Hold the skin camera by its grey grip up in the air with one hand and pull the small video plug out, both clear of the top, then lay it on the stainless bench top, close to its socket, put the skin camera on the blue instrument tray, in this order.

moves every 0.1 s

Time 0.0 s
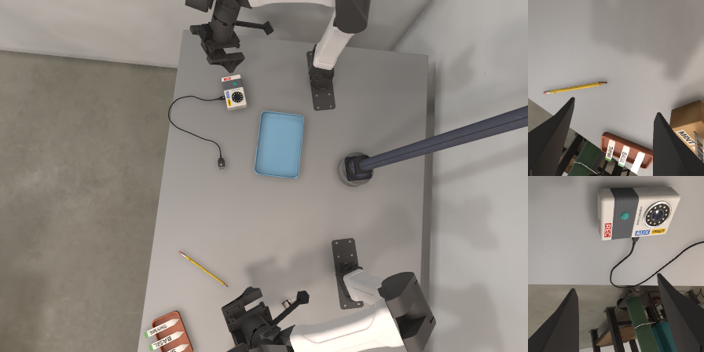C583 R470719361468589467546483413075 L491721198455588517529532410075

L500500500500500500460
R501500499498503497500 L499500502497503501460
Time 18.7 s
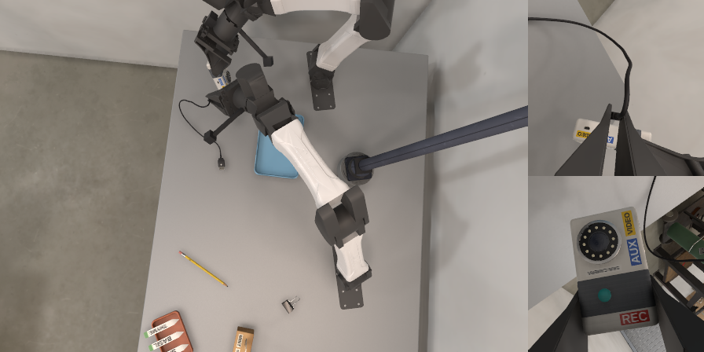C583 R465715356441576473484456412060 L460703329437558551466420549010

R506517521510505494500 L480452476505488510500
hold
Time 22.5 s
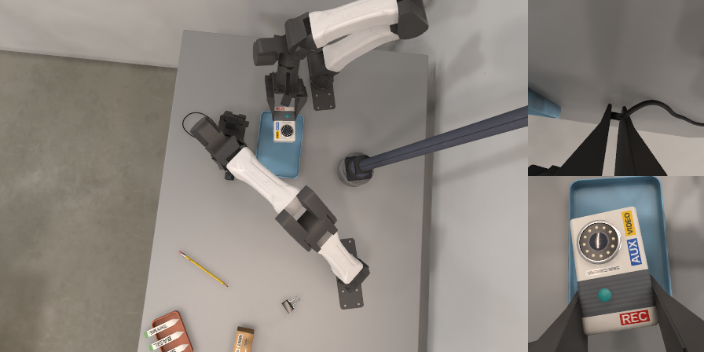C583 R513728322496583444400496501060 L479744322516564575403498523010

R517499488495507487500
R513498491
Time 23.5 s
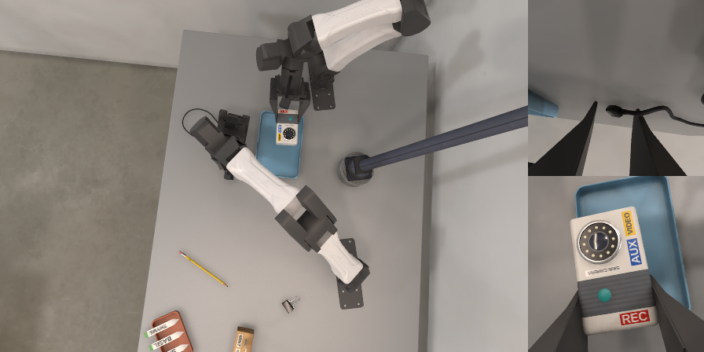C583 R515728320499583444400503506060 L478743322516564575403497522035

R495493493494497505500 L501488500502501500500
R486494492494497509500 L500476500503502501500
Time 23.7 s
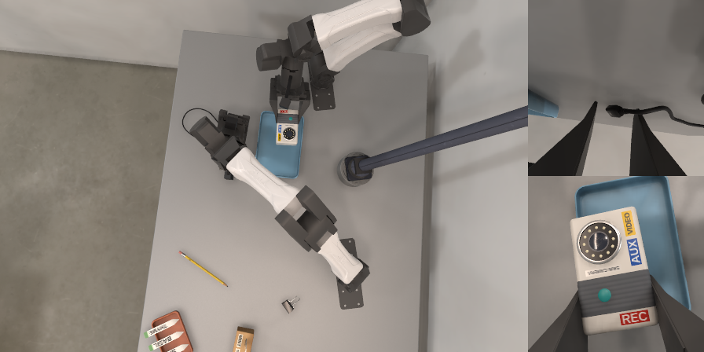C583 R515728320499582443400503506060 L478743322516564575403497522035

R476499491493498510500 L501470498
R472509491 L504466492501502499500
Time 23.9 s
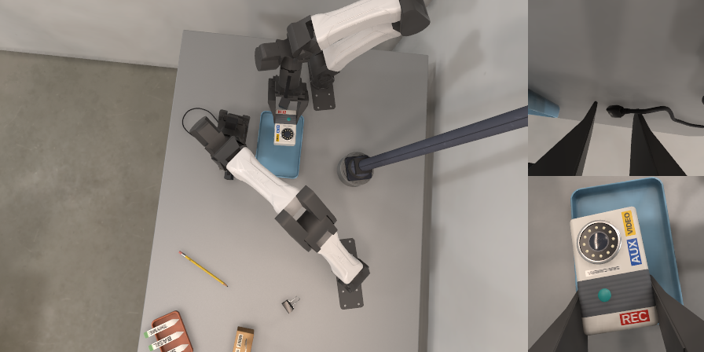C583 R513728320497582443400500506060 L478743322516564575403498523035

R475522493494499507500 L508462485500502498500
R483531495495499504500 L508453478500502498500
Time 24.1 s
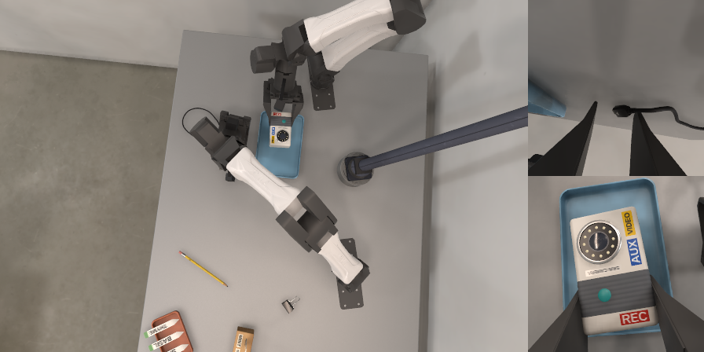C583 R510732319496582442400500506060 L480742320518565573403500523035

R492533497496499502500 L507443473502502500500
R496527497496499502500 L505438470
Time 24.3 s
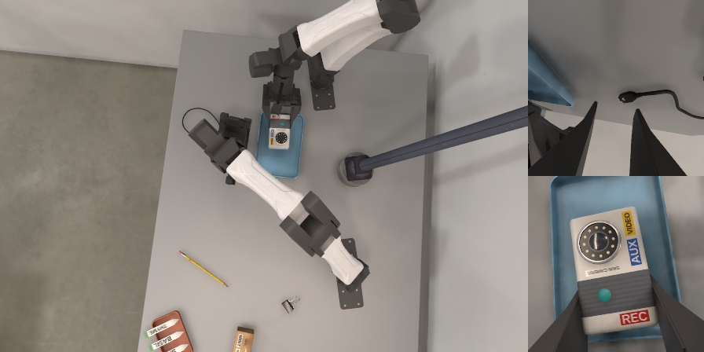C583 R510739319499582443400502506060 L480736316518566573403501523035

R498519497496499502500 L506440468504501501500
R497512497 L507448469
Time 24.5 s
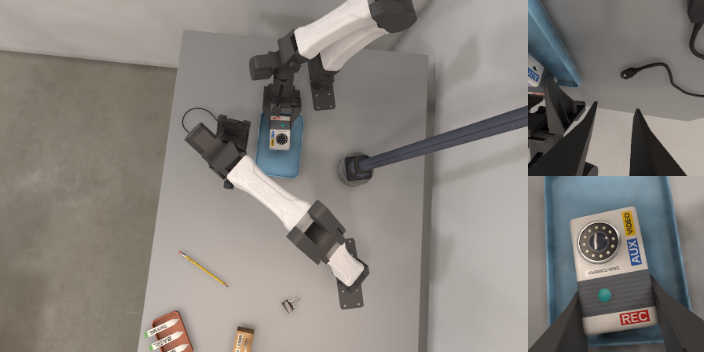C583 R511742320499582443400503506060 L479728313516564575403498523035

R496505497495499503500 L509460472503501500500
L510473477
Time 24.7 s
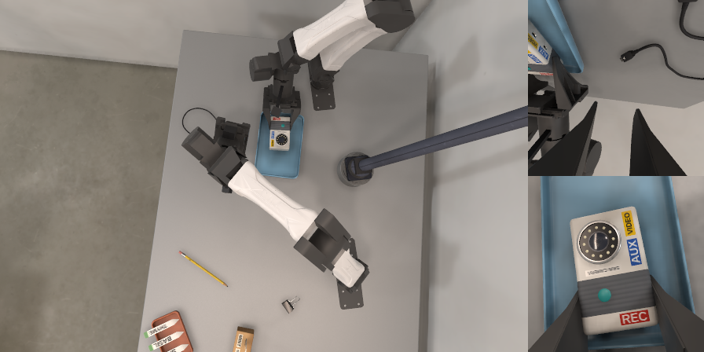C583 R511744320499582443400503506060 L479722309515563576403496522035

hold
L511491489
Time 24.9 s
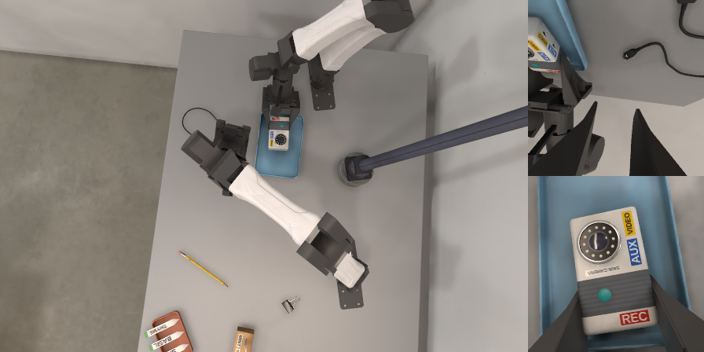C583 R510744320498582443400502506060 L479721308515564576403497522035

hold
hold
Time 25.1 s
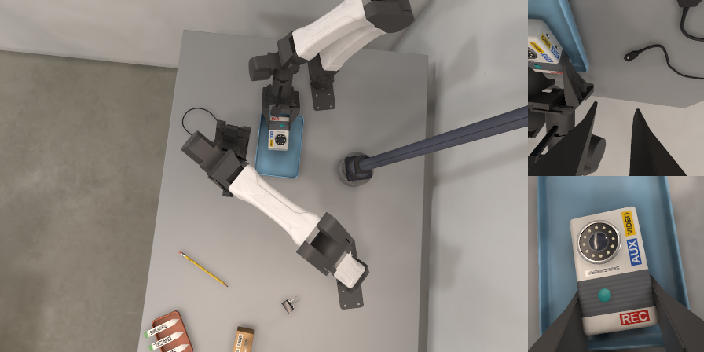C583 R510744320498582443400502506060 L480721307516564575403497522035

R499497497496499501515
hold
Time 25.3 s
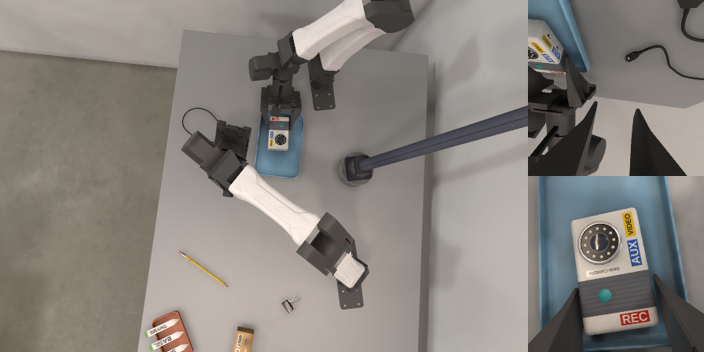C583 R510743319498581442400502506075 L480721307516564575403497522035

R499498497
hold
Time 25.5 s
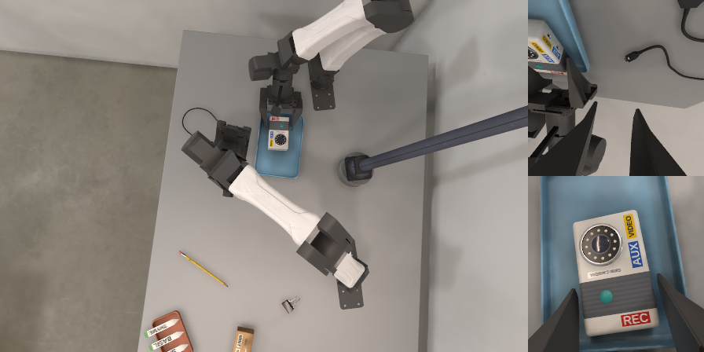C583 R510743319499581441400502505075 L480721307516564575403497522035

R500498499498499500500
R503495501500499498500
R506492504502498497500
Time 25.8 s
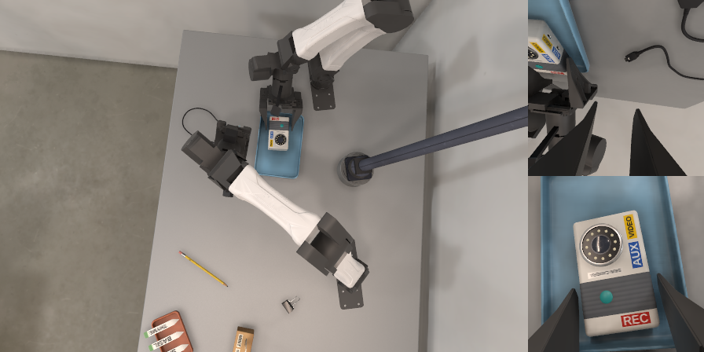C583 R510743319499581441400503505075 L480721307516564575403497522035

R511488508504496497500
R509479512505493501500
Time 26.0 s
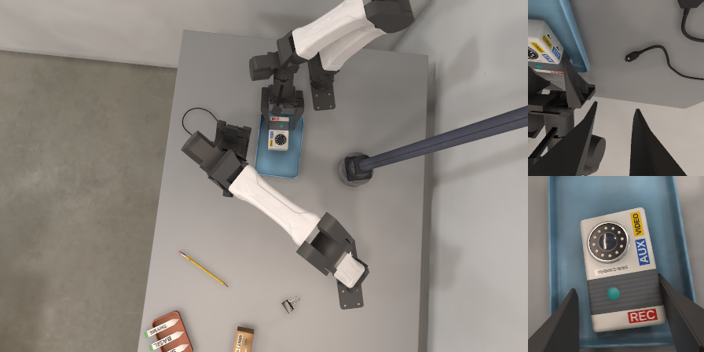C583 R512742320502582442400505504075 L480721307516564575403497522035

R504468516506490508500
R501462521506487513500
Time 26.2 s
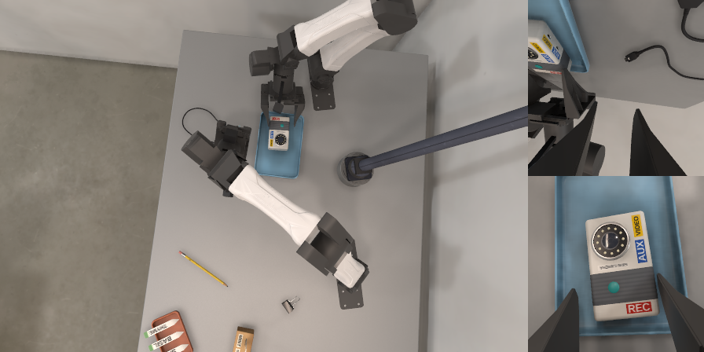C583 R511738321500582443400501501075 L480721307516564575403497522035

R500460525507484518500
R501464528507483519500
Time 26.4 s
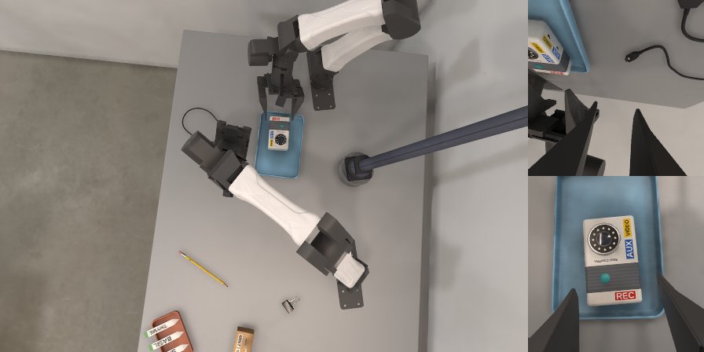C583 R509731325494583445400491497075 L480721307516564575403497522035

R503470528508482519500
R504475526508482518500
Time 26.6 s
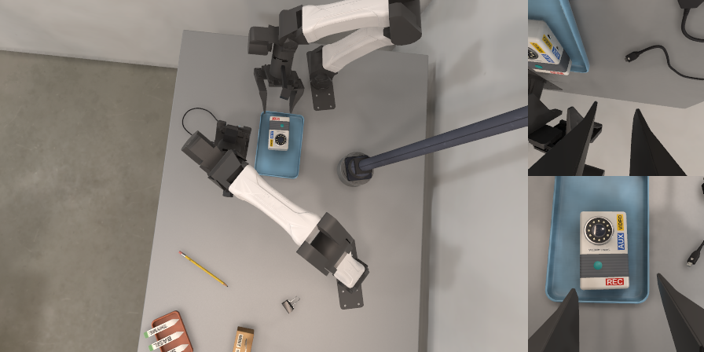C583 R508727329490584447402482491075 L480721307516564575403497522035

R503478523508483517500
R501480520507486515500
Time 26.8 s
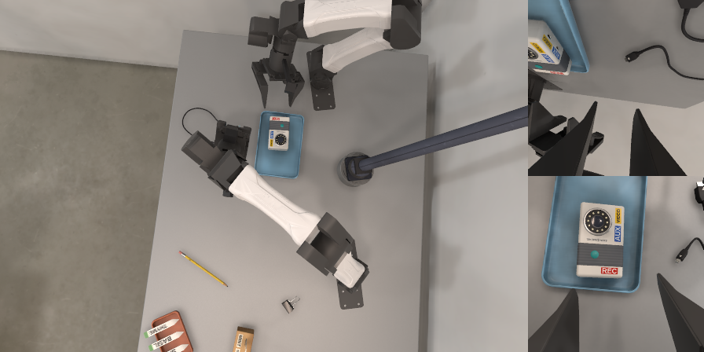C583 R507724332486585448404475484075 L480721307516564575403497522035

R499482517506489513500
R499486513505492510500
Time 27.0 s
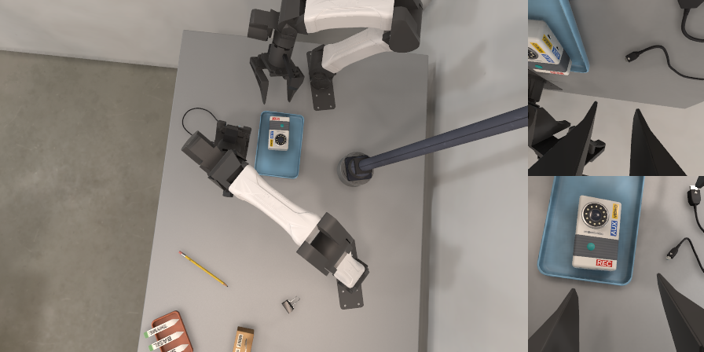C583 R507722334483585449407470480075 L480721307516564575403497522035

hold
hold
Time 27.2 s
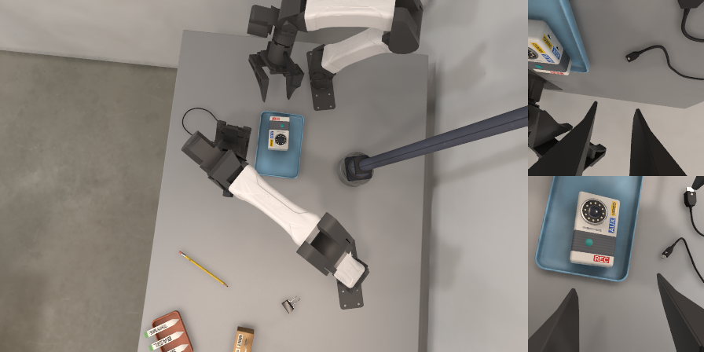C583 R507721334482585450408467477075 L480721307516564575403497522035

hold
hold
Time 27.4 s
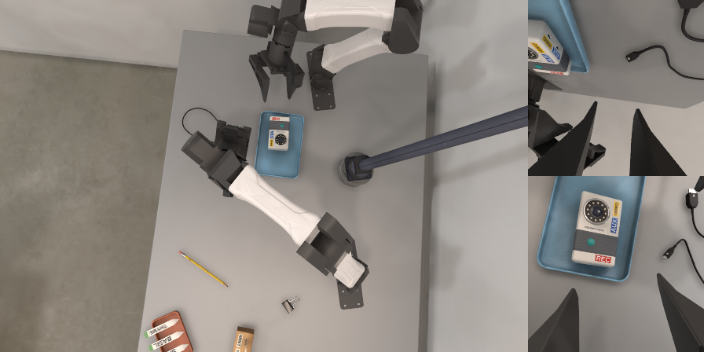C583 R507721334483585450408467476075 L480721307516564575403497522035

hold
hold
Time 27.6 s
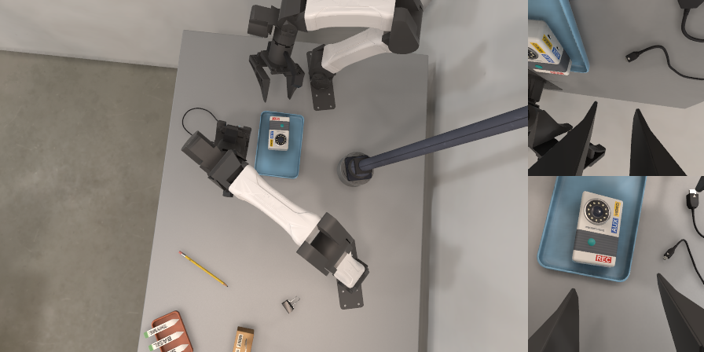C583 R507721334483585450409467476075 L480721307516564575403497522035

hold
hold
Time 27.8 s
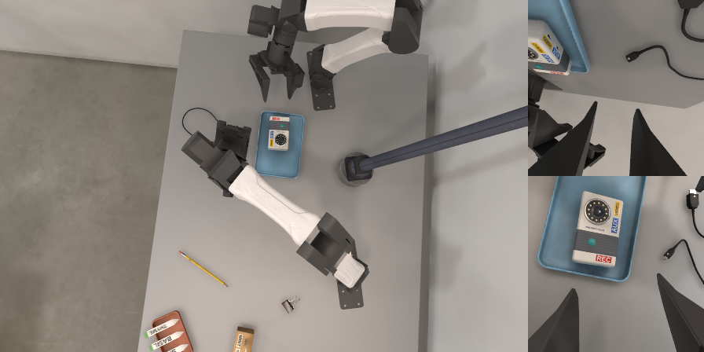C583 R507721334483585450409467476075 L480721307516564575403497522035

hold
hold
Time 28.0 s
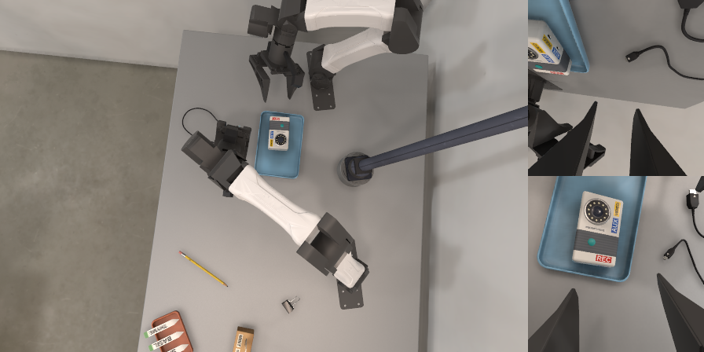C583 R507721334483585450409467476075 L480721307516564575403498522035

hold
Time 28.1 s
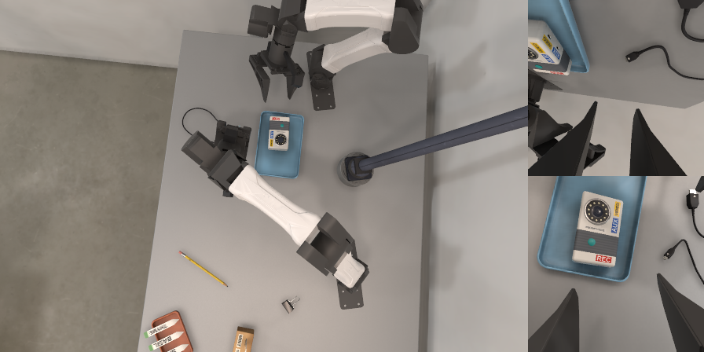C583 R507721334483585450409467476075 L480721307516564575403498522035

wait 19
L507491495
done
